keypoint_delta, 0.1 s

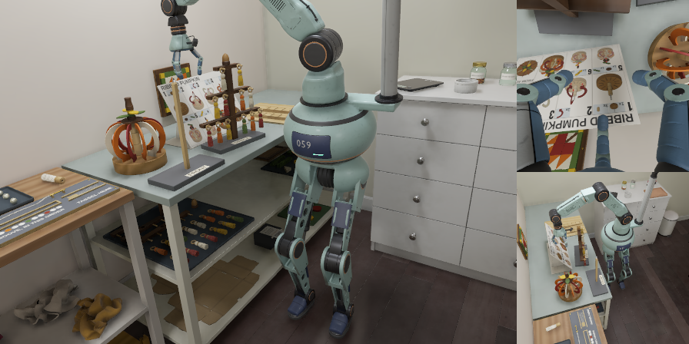R -305 229 1554, 4 100 -4, -95 3 -30, 87, tips 0 -52 146, 44 26 147, -44 25 147. Base. Camera 1283, -3 40 92, 100 7 0

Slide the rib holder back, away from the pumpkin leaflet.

R534513539503500513502501490t500500500i501500500m500500500
